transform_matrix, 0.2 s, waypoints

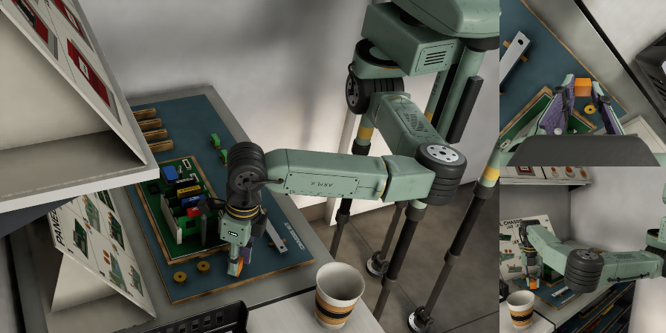R 679 248 53, 0 0 -100, 69 72 0, 27. Base. Camera 1024 915 932, -36 -68 -64, -91 41 8
matrix: -0.724 0.690 0.004 0.679 0.690 0.724 -0.001 0.248 -0.004 0.002 -1.000 0.053; gripper: 0.027
base: 0.000 0.000 0.000

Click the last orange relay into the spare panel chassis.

matrix: -0.724 0.690 0.005 0.679 0.690 0.724 -0.002 0.248 -0.005 0.002 -1.000 0.076; gripper: 0.000
